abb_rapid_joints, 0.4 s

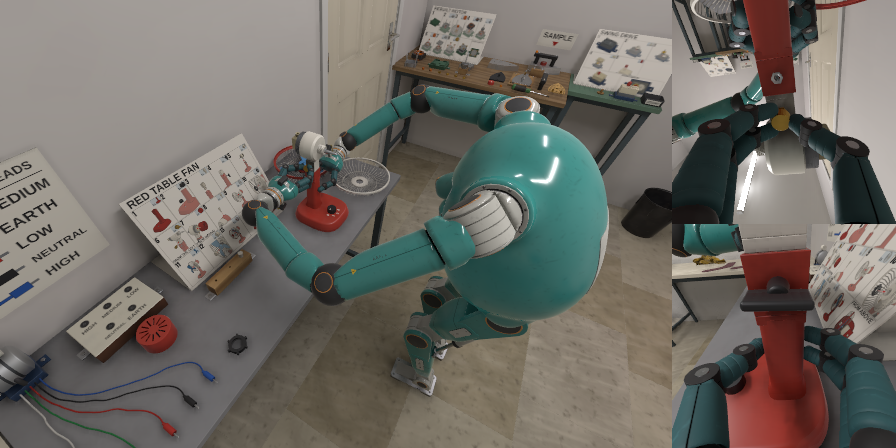R joints 95 43 -101 67 19 46 150, 575 41 111, 0 97 -26, 100 0 -1, 33, tips 0 -25 145, 12 24 146, -12 25 146. L joints 60 45 -27 70 -38 69 -6, 576 92 213, 2 -100 0, 98 2 18, 8, tips 0 12 144, 12 -14 146, -12 -12 146. Torso joints 433. Base. Camera 88 746 796, 34 -61 -71, -86 -51 2
T_ROB_R: MoveAbsJ [95.1,42.6,-101.3,66.6,18.6,45.7,149.8], vmax, fine, tool0;
T_ROB_R: g_MoveTo 33.2;
T_ROB_R: Set_thumb [0.0,-25.4,145.1];
T_ROB_R: Set_index [11.5,24.5,146.2];
T_ROB_R: Set_middle [-11.5,25.1,146.3];
T_ROB_L: MoveAbsJ [59.7,44.5,-26.6,69.8,-38.3,68.9,-5.5], vmax, fine, tool0;
T_ROB_L: g_MoveTo 8.4;
T_ROB_L: Set_thumb [0.0,12.4,144.1];
T_ROB_L: Set_index [11.5,-13.9,145.8];
T_ROB_L: Set_middle [-11.5,-12.3,145.6];
Set_torso [433.1];
Set_base [0.0,0.0,0.0];

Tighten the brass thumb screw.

T_ROB_R: MoveAbsJ [95.1,42.7,-101.4,66.4,18.6,45.9,149.9], vmax, fine, tool0;
T_ROB_R: g_MoveTo 18.2;
T_ROB_R: Set_thumb [0.0,-3.7,137.3];
T_ROB_R: Set_index [11.5,8.9,141.3];
T_ROB_R: Set_middle [-11.5,7.3,140.3];
T_ROB_L: MoveAbsJ [57.4,39.4,-17.3,70.2,-48.2,72.8,-54.1], vmax, fine, tool0;
T_ROB_L: g_MoveTo 0.0;
T_ROB_L: Set_thumb [0.0,-4.8,135.6];
T_ROB_L: Set_index [11.5,1.1,140.2];
T_ROB_L: Set_middle [-11.5,1.0,140.5];
Set_base [0.0,0.1,0.0];
